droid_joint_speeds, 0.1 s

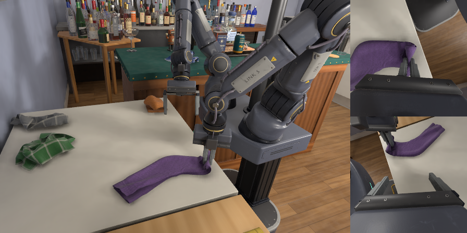R joints 18 22 41 138 -15 4 -38, 334 -9 888, 25 62 -75, 93 -37 0, 110. L joints 16 21 21 130 -46 39 -81, 334 206 816, 1 -1 -100, -84 54 -2, 7. Torso joints 443. Base. Camera 685 681 1301, -37 -79 -49, -91 40 4

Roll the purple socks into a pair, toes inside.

[0.00, 0.00, 0.00, 0.00, 0.00, 0.00, 0.00, 0.00, 0.01, -0.02, 0.00, 0.02, 0.01, 0.00, -0.01, 0.94, 0.000, 0.000, 0.000, 0.00]
